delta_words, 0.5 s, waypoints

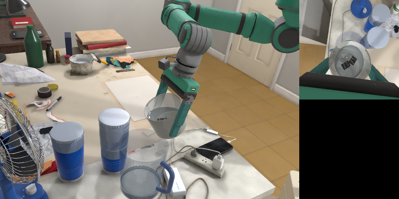R 85 502 693, -22 97 -11, -44 0 90, 108. Camera 775, 4 52 85, 100 -8 0

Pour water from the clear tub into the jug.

R up 2 close 9
